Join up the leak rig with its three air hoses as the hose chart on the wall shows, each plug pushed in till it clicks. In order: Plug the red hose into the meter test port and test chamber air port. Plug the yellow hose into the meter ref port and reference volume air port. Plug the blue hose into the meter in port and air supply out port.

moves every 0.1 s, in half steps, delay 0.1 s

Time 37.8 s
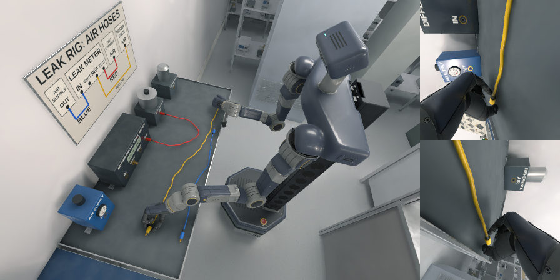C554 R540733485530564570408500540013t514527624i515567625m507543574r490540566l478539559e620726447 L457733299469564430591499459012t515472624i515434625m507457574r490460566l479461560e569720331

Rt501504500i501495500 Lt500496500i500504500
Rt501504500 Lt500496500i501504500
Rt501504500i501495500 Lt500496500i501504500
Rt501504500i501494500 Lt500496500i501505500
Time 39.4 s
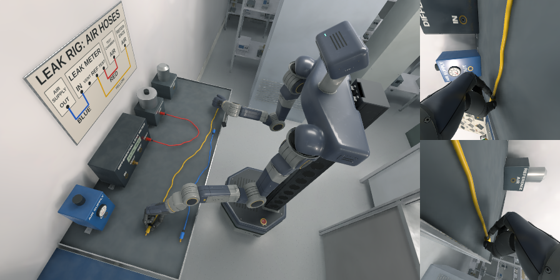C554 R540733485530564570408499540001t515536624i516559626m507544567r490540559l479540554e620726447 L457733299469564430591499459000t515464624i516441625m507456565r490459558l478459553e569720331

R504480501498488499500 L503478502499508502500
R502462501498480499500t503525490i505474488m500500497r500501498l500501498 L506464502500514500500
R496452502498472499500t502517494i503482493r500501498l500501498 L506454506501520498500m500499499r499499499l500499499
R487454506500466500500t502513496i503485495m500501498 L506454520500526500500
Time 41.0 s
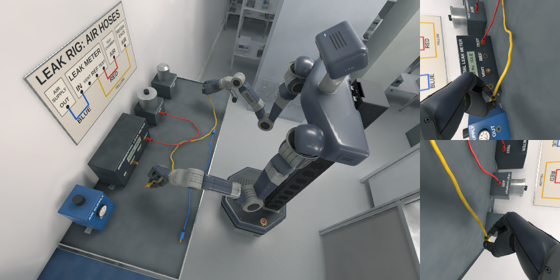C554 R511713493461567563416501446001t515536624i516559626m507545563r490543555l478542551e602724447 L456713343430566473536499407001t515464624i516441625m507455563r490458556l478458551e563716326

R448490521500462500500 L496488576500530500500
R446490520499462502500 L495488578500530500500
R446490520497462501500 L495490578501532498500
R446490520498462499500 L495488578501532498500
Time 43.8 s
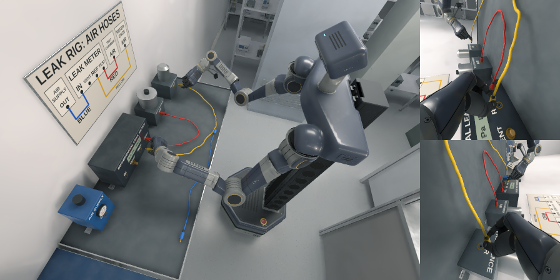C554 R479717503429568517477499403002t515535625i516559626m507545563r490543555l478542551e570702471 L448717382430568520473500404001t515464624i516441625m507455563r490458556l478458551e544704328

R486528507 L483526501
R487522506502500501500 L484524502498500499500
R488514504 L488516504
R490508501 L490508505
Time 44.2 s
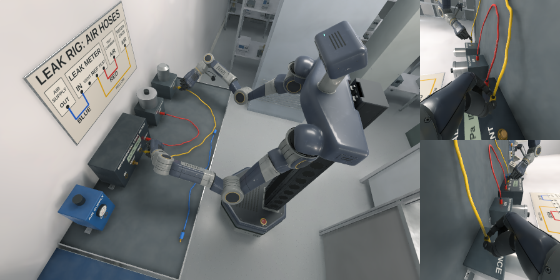C554 R476721505429568517477500403002t515535625i516559626m507545563r490543555l478542551e569700472 L444722383430569520473500404001t515464624i516441625m507455563r490458556l478458551e542702330

R494504498
hold
hold
hold
hold
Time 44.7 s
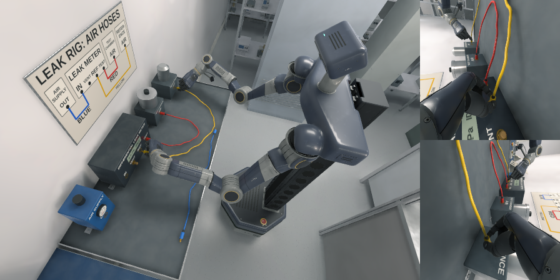C554 R475722504429568517477500403002t515535625i516559626m507545563r490543555l478542551e569700472 L443722383430569520473500404001t515464624i516441625m507455563r490458556l478458551e541702330

R498498499 L498500503
R494498498 L495500508502500501500
R493500500 L495500508
R496500499 L497500505
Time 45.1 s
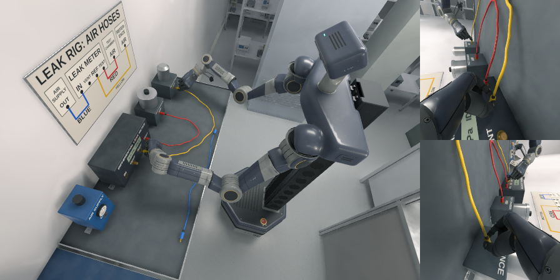C554 R473722505429568517477500403002t515535625i516559626m507545563r490543555l478542551e568699473 L442722385430568520473500404001t515464624i516441625m507455563r490458556l478458551e540701331

R497498498 L498500503
R497498498 L498498503
R498500496 L499498504
R498500496 L499498504
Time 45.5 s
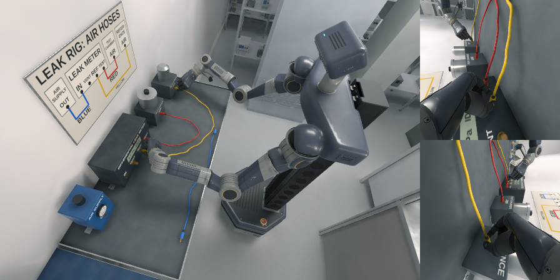C554 R472722504429568517477500403002t515535625i516559626m507545563r490543555l478542551e567698473 L441722386430568520473500404001t516464624i516441625m507455563r490458556l478458551e540701332

L502500501t502474489i505527487r500499500
R501498503 L499498497
R501498506 L499500494
R500498507t500517494i503483494 L499498494
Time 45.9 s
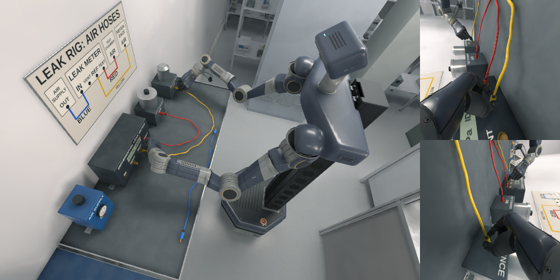C554 R472722504429568517477500403002t516535625i516559626m507545563r490543555l478542551e567698473 L441722385430568520473500404001t516464624i517441625m507455563r490457556l478458551e539701332

R495498504500500500500t501516494i503484494 L494500498
R492498502t501518493i503481493 L491500503
R493498500t502521492i504478491
R494500501t501523491i504476490
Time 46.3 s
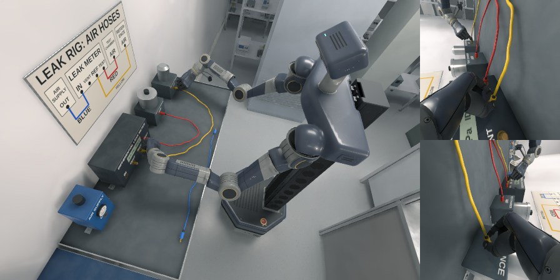C554 R471722505429568517477500403002t516535624i518559626m507545563r490543555l478542551e567697474 L440722385430568520473500404001t516464624i517441625m507455563r490457556l478458551e538700332

Rt502526489i505473488
Rt502528487i502471485
hold
Ri505471486
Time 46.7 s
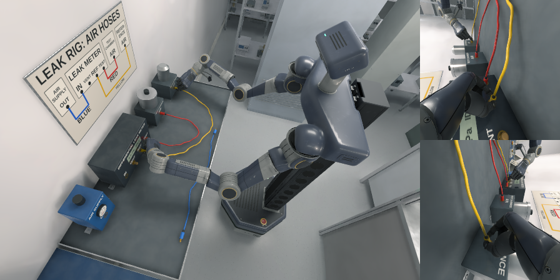C554 R471722505429568517477500403001t516536624i516559626m507545563r490543555l478542551e567697474 L440722385430568520473500404001t516464624i517441625m507455563r490457556l478458551e538700332

Rt503531486i506469484 Lt503472487i505530484
R495500504t504533484i507467482 L494500501t503469486i505532483
R491500506i506466482 L489500502t504469485
R488500507 L486500500t503469485i506532483
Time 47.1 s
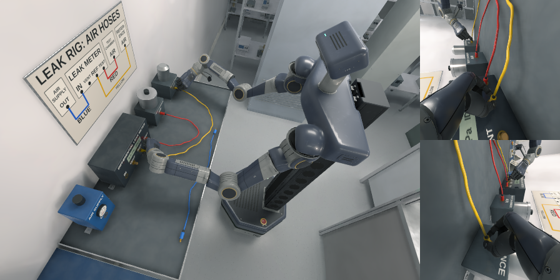C554 R471722505429568516477500403001t516536624i516558626m507545563r490543555l478542551e566696474 L440723385430568520472500404001t516464624i517441625m507455563r490457556l478458551e538699333

R485500509 L483500501
R482500510 L479502503
R479500510 L476502504
R476500511 L475502502
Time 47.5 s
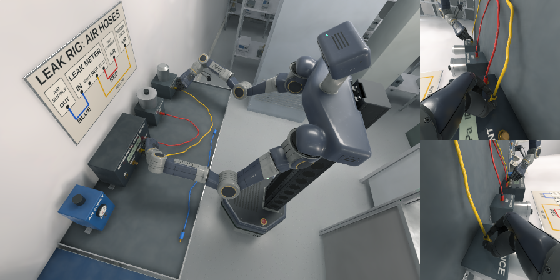C554 R469722505429569516478500403001t517536624i516559626m507545563r490543555l478542551e565694476 L438722386430569521472501404001t517464624i516441625m507455563r490457556l478458551e536697334

R476502511i506465481 L477502502
Lt502468484
hold
hold
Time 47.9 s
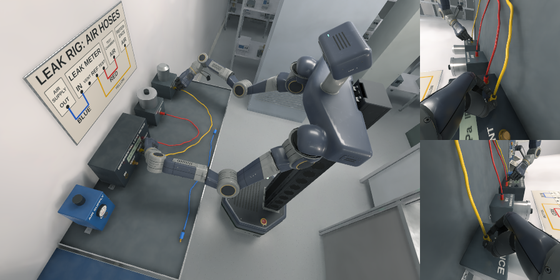C554 R469722505429569516478500402001t517536624i517559626m507545563r490543555l478542551e564692476 L438722386430569521472500404000t517463624i516441625m507455563r490457556l478458551e535696334

R492502505500502500500 L492502502
R504500501500500500500 L504500501
R508500498 L508500498
R509498497 L509498497500500500500
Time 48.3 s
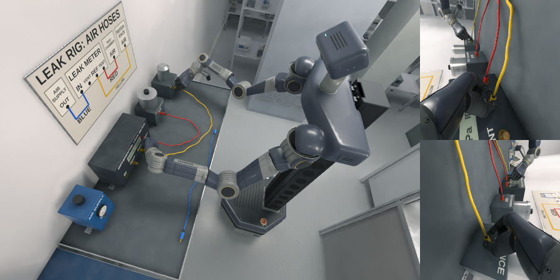C554 R469722505429569516478500402001t516536624i516558626m507545563r490543555l478542551e565695475 L438722386430568520473500404001t516463624i516441625m507455563r490457556l478458551e537699333

R508498498 L508498498
Rt504530486i506468484
Rt503523491i504476489m500500499
Rt503522491
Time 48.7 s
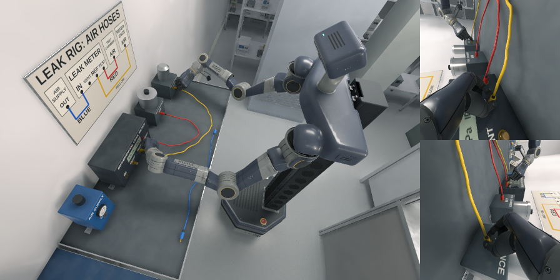C554 R470722505429569516478500402001t515535624i516559626m507545562r490543555l478542551e566695475 L439722386430568520473500404001t515463624i516441625m507455563r490457556l478458551e538699333

Rt502518493i503480492 Lt504475489i505525489
Rt501507498i501493498m500500501 Lt501491497i501509497
Rt500499500i500501500m500500501 Lt500501500i500499500
R504498501t500498500i500502500 L504498501t500502500i500498500
R503498499t501497500i500503500 Lt500503500i500497500
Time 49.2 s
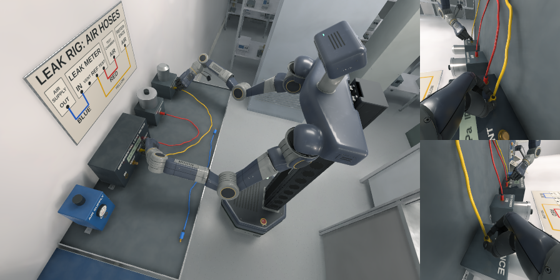C554 R470722505429569516478500402004t515534624i515561626m507545563r490543555l478542551e566695475 L439722386430568520473500404003t515465624i515439626m507455563r490457556l478458551e538699333

R503496499t501497500i500503500 L502496501t501504500i500497500
R503492499t500493500i499507499m500498503r500498504l500499504 L503492499t500508500i499494500m500502503r500501502l501502502
R507482497i499505499m500497505l500499503 L508482498t500506500i500496500m500503505r500502506l500501503
R514470497m499500506r500498507l501498505 L515470495i500498500m499500506r500501504l500501504
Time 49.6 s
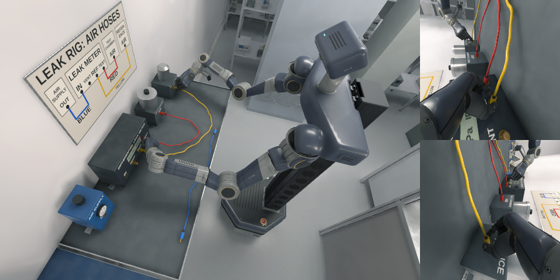C554 R470721505429569516478500402011t515529624i515566626m507544564r490542558l478541553e566695475 L439721386430568520472500404011t515471624i515434625m507456565r490458557l478459552e538699332

R527456499t500499500m499500504r500499504l500500503 L525456488m499500504r500501503l500501503
R539444502l500501503 L533446479r500500502l501502504e509502475
R549440506m500500502r500500502l500500503e502502497 L539440473m500500502e512502470
R551440507m500500502l500500502 L541440470500500500500m500500502r500500502l501501503
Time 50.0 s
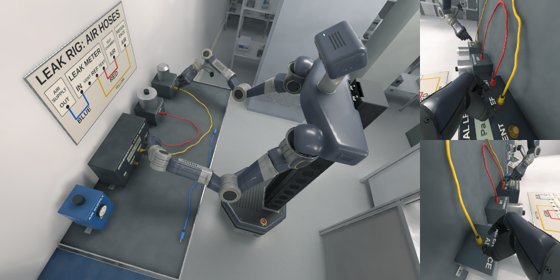C554 R476711505429569516478500402014t515526624i515568625m506543569r490541562l478541557e567697474 L445712382430568520473500404013t515473624i515433626m506457570r490459562l478461557e540700327

R539452506m500500502r500500502 L533454476m500500502r500500502
R527470506m500500502r500500502l501499501 L521470483m500500502r500500502
R514486504m500500502 L510486492m500500502r500500502l500500501
Rm500500502 L504494498m500500502
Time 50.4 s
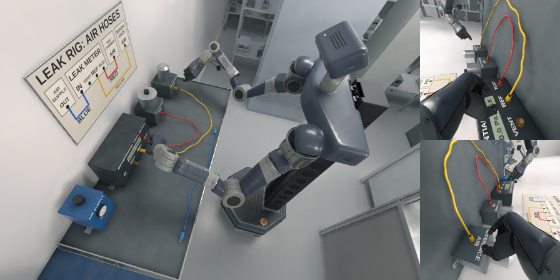C554 R484702507429569516478500403014t515526624i515568625m506542572r490541565l479539559e567697474 L450703378430568520473500404013t515473624i515433626m506457572r490459565l479461559e541700324

Rm500500502 Lm500499502
Rm500501502
hold
B500506500
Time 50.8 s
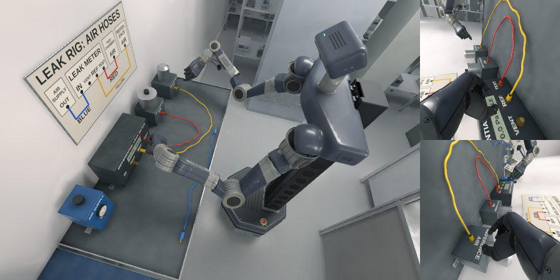C554 R484702507429569516478500402014t515526624i515568625m506543574r490541566l479539559e567697474 L450703378430568520473500404014t515473624i515433626m506457574r490459565l478461559e541700324

B500517500
R502496494 B500530500
B500540500
B500549500
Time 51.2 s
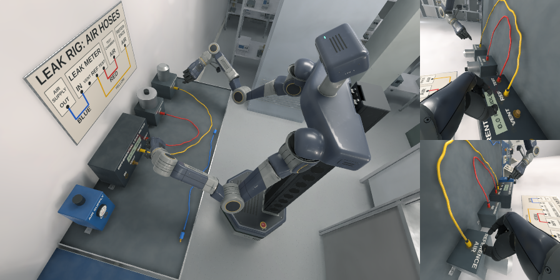C554 R480702493429569516478499402014t515526624i515568625m506543574r490541566l479539559e564697463 L447703364430568520473500404014t515473624i515433626m506457574r490459565l478461559e539700313

B501556499
B501561499
B501563499
B500562500
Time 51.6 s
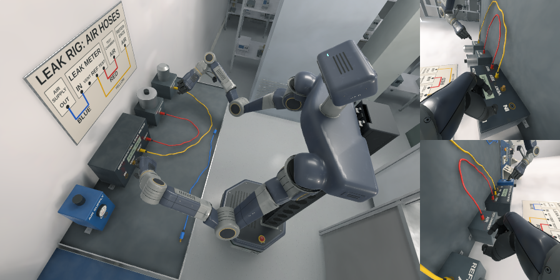C554 R474702471429569516478500403014t515526624i515568625m506543574r490541566l479539559e558697438 L441703342430568520472500404014t515473624i515433626m506457574r490459565l478461559e531700289

B500560500
B500555500
B501547499
B501537500
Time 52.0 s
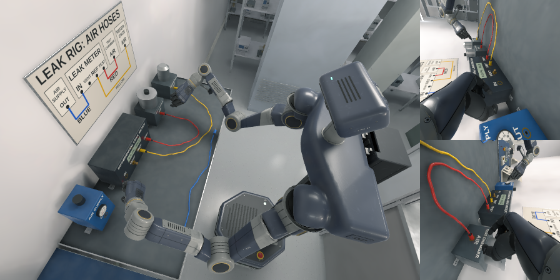C554 R468702445429569516477500403014t515526624i515568625m506543574r490541566l479539559e552697415 L434703316430568521472501404014t515473624i515433626m506457574r490459565l478461559e525700265

B500527500
B500515500
hold
hold
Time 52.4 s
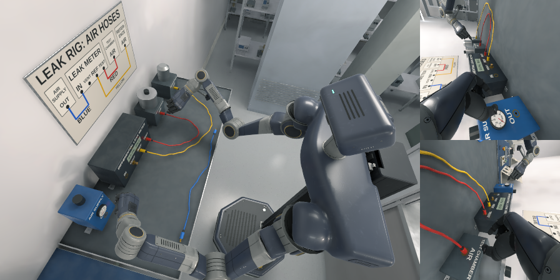C554 R466702440429569516477500403014t515526624i515568625m506543574r490541566l479539559e550697408 L432703311430568521472500404014t515473624i515433626m506457574r490459565l478461559e523700258

hold
hold
hold
hold
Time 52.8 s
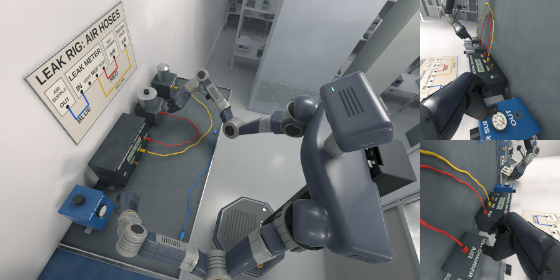C554 R466702441429569516478500403014t515526624i515568625m506543574r490541566l479539559e550697408 L432703312430568520472500404014t515473624i515433626m506457574r490459565l478461559e523700258

hold
hold
R510500499500506500500 L510500499500494500500
R518500495500512500500 L519500496500488500500
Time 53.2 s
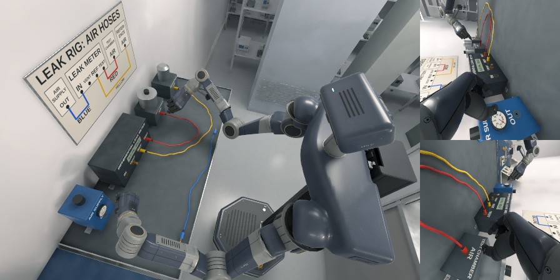C554 R467702441430569518475500403014t515526624i515568625m506543574r490541566l479539559e550698407 L434703312429568518475500403014t515473624i515433626m506457574r490459565l478461559e524701258

R529502488502520501500 L532500492499480502500
R540502486502528501500 L540502490499470502500
R548504486502534501500 L547502490499466502500
R549504484502536501500 L550502490499464502500
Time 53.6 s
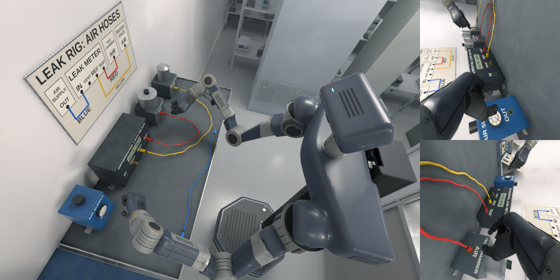C554 R475703439434568532457501410014t515526624i515568625m506543574r490541566l479539559e556707400 L441703309427568504493499400014t515473624i515433626m506457574r490459565l478461559e533709258

R549504484500536500500 L548504488499464502500
R548504486500538500500 L548504488500464500500
R548506486502538501500 L548504488500462500500
R548504486502536501500 L547504490499462502500
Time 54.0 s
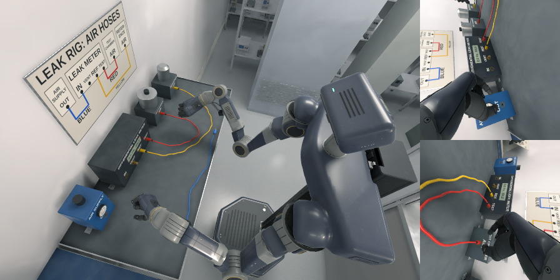C554 R487704436447567551431501428014t515526624i515568625m506543574r490541566l479539559e567716390 L452705305428567481525499403014t515473624i515433626m506457574r490459565l478461559e543716262

R548504486502536501500 L547502490499464502500
R548504486502536501500 L547502490499464502500
R548504486502536501500 L546504487499464502500
R545504486500536500500 L548504488499464502500
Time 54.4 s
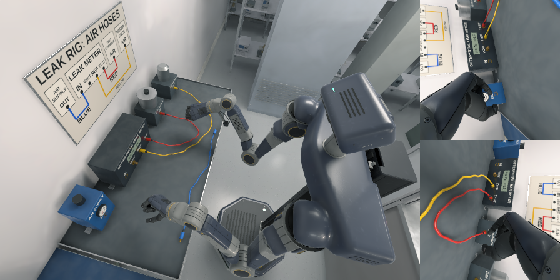C554 R496705434460567563416501446014t515526624i515568625m506543574r490541566l479539559e578722384 L461705303434566465547499412014t515473624i515433626m506457574r490459565l478461559e552721268

R545506486501536498500 L546504487499462502500
R546506487503536499500 L545504489497462501500
R546504487502536501500 L545504489498462499500
R546504487502536501500 L545502486499462502500
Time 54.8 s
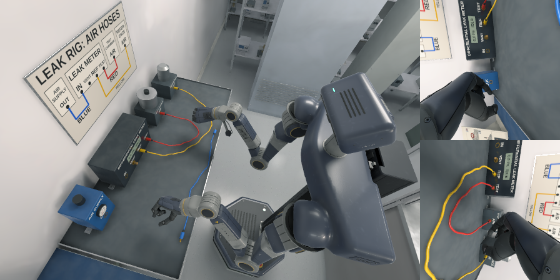C554 R508706431481566573403501474014t515526624i515568625m506543574r490541566l479539559e589725380 L473706299448566445572499431014t515473624i515433626m506457574r490459565l478461559e558723272

R546504487502538501500 L545504486499464502500
R546504487502538501500 L545504486499464502500
R546504487500536500500 L545504486497462501500
R545504489500536500500 L545504486498462499500
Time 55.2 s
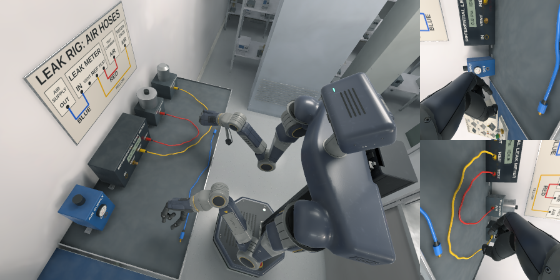C554 R517707429498565576400500498014t515526624i515568625m506543574r490541566l479539559e596725379 L482707296462565434587500450014t515473624i515433626m506457574r490459565l478461559e560724275

R544506491501536498500 L542502487500464500500
R542504491503534499500 L538502489499468502500
R532502492502524501500 L530502491499476502500
R520500494500516500500 L520502494500484500500
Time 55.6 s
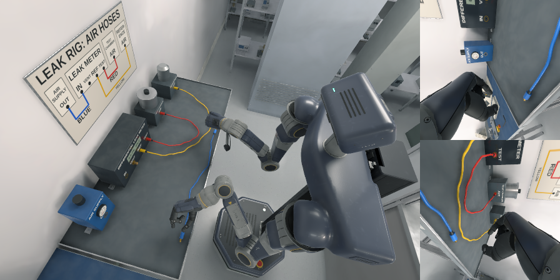C554 R526708427516565575402500521014t515526624i515568625m506543574r490541566l479539559e599726380 L490708293478564427596501472014t515473624i515433626m506457574r490459565l478461559e559724276

R511500498 L512500496
L504500498498498499500
hold
L502498501
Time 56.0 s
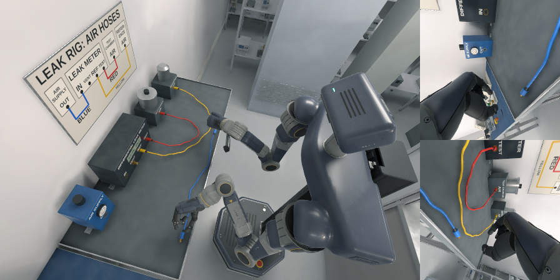C554 R528708427519565574403500524014t515526624i515568625m506543574r490541566l479539559e599726380 L491708293481564426597500475014t515473624i515433626m506457574r490459565l478461559e559724276

hold
hold
hold
L501514498
L501532498
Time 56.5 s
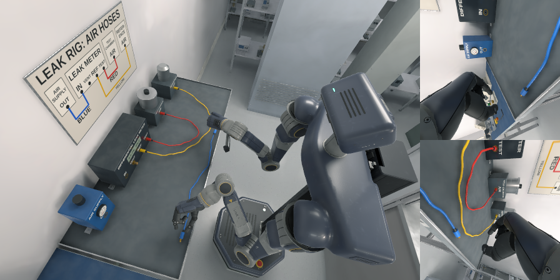C554 R528708427519565574403500524014t515526624i515568625m506543574r490541566l479539559e599726380 L491709293481564426597500475014t515473624i515433626m506457574r490459565l478461559e560724276

L503554499500498500500
L504572501
L504578501
L503572499502500501500
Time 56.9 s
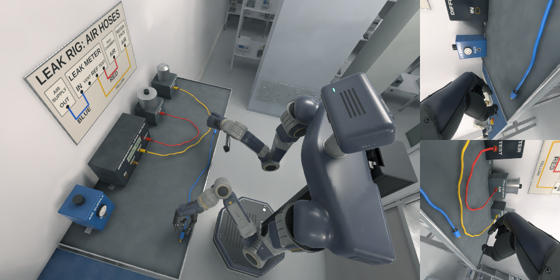C554 R528708427519565574403500524014t515526624i515568625m506543574r490541566l479539559e599726380 L492721293482564425597500476014t515473624i515433626m506457574r490459565l478461559e574726276

L501556498
L503538499
L503522499
L500510500
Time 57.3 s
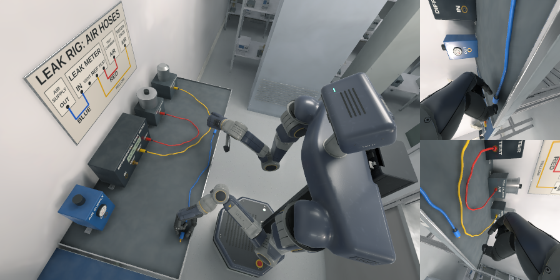C554 R528708427519565574403500524014t515526624i515568625m506543574r490541566l479539559e599726380 L492733293482564426597500476014t515473624i515433626m506457574r490459565l478461559e581725277

L501504498
hold
hold
hold
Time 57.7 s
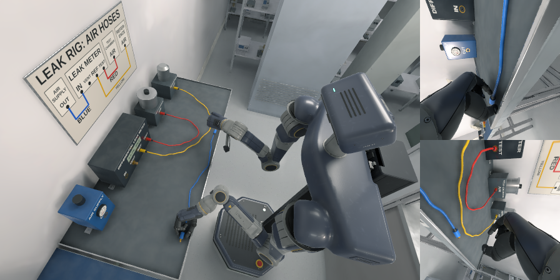C554 R528708427519565574403500524014t515526624i515568625m506543574r490541566l479539559e599726380 L492733293481564426597500476014t515473624i515433626m506457574r490459565l478461559e582725277

hold
Lt500496501i500505500
hold
Lt500496500i500506500
Lt501494500i501506500
Lt501494500i501506500
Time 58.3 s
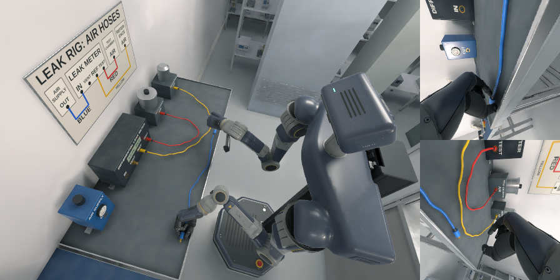C554 R528708427519565574403500524014t515526624i515568625m506543574r490541566l479539559e599726380 L492733293481564426597500476007t514469625i515438626m506456574r490459565l478461559e582725277

Li501507500
Lt500498499i500505499
Lt501488496i502513495m500500499r500500499l501499499
R501498498 Lt502478491i504523490m500500497r500500497l501499498
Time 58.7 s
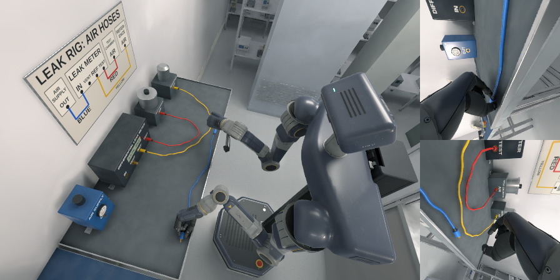C554 R528708427519565574403500524014t515526624i515568625m506543574r490541566l479539559e599726380 L492733293481564426597500476003t515467625i516441626m506456574r490459565l479461559e582725277

Lt504470487i506529486l501500497
Lm500500497r500500497l501500497
Lm500500497r500500497
Lm500500497l500500498
Lm500500497r500500497l500500498
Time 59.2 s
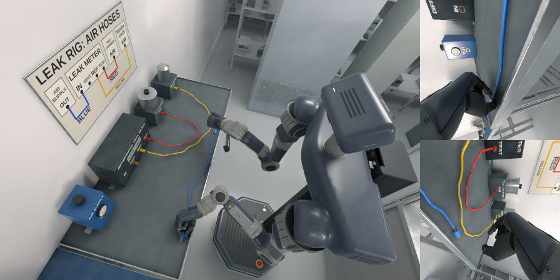C554 R527708427519565574403500524014t515526624i515568625m506543574r490541566l479539559e599726380 L492733293481564426597500476001t515465624i516441626m506456568r490459560l479461555e582725277

hold
R501500496500502500500 L501496498m500500497r500499497l500499498
R500500488 L501488498
R497498479500502500500 L498476492t503475490i505525489m500500497r500499498l500499498
R493498467502504501500 L496466481t502483494i503518493m500500497r500499498l500499498
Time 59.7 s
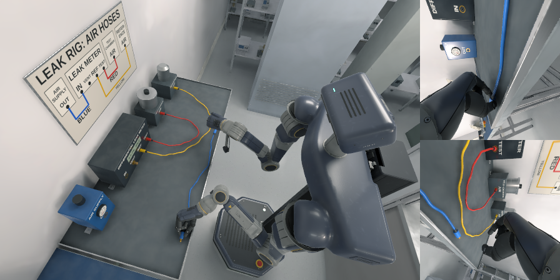C554 R527708425519565574403500525014t515526624i515568625m506543574r490541566l479539559e598726379 L492732293481564426597500476001t515465624i516442626m506456566r490459558l479460553e580726277

R491500456502504501500 L493462467t501487496i502514495
R490500453500504500500 L488466452m500499498r500499499l500499499
R490498453500506500500 L486472441r499499499
R491498456500506500500 L487476439t502484495i503515495
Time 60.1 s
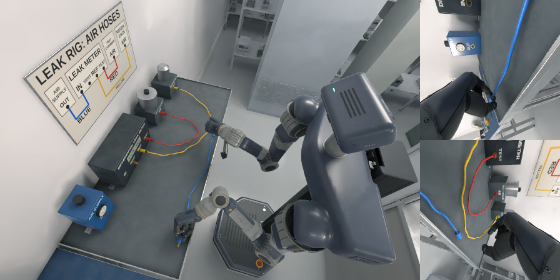C554 R525708414522564574404499529014t515526624i515568625m506543574r490541566l479539559e594725378 L489724283482565426597500476002t515466624i516441626m507455563r490458556l478459551e581726277

R494500462 L488480449
R496500473498502499500 L492486464t502482493i503518493
R497498486500502500500 L496490481t502484495i502517494
L500496493t502487496i502514495
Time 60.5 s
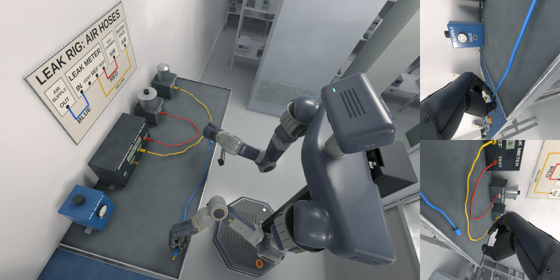C554 R523708408524564573405500531014t515526624i515568625m506543574r490541566l479539559e591725377 L487721274482565426597500476002t515465624i516441626m507455563r489457555l478458551e581726278

R503500499
hold
hold
hold
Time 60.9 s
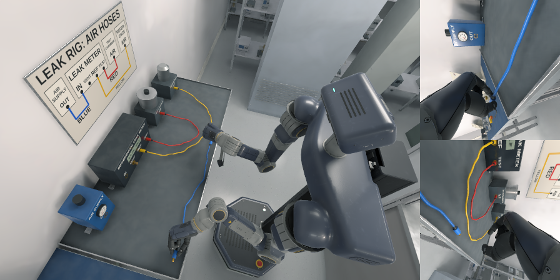C554 R523708408524564573405500531014t515526624i515568625m506543574r490541566l479539559e591725377 L487721274481565426597500476002t515466624i517441626m507455563r489457555l478458551e581726278

hold
R502514501
R501532498
R501554498498498499500
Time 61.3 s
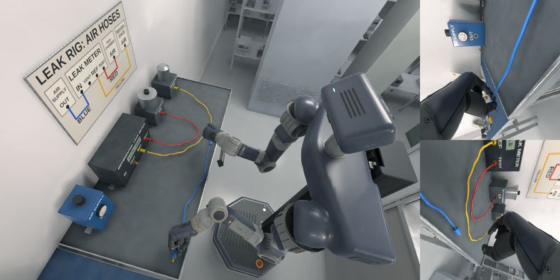C554 R523710408524564573405500531014t515526624i515568625m506543574r490541566l479539559e594725378 L487721274482565426597500476002t515466624i517441626m507455563r489457555l478458551e581726278

R499570497498496499500
R500576500
R501572498500498500500
R501556498
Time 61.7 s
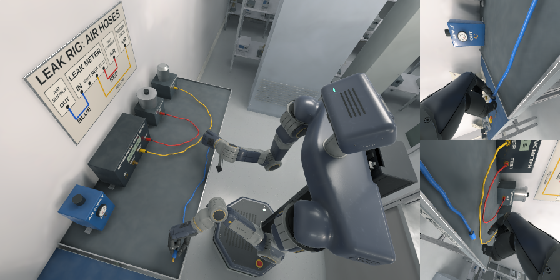C554 R523727408523564573404501529014t515526624i515568625m506543574r490541566l479539559e603726381 L487721274481565426597500476002t515466624i517441626m507455563r489457555l478458551e581726278

R501538498499498502500
R503522499
R503510499
R503504499
